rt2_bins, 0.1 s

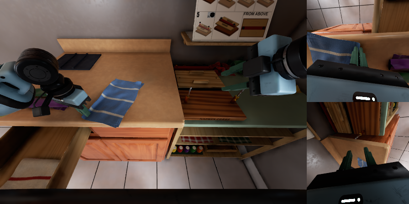R 461 -222 1068, 60 20 -77, -79 1 -61, 37. L 450 275 915, 3 -4 -100, 29 96 -3, 2. Base. Head 0 49. Camera 209 0 1256, 66 0 -75, 0 -100 0

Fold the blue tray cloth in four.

0 128 128 128 128 128 128 170 123 127 128 128 128 134 254 128 128 128 128 128
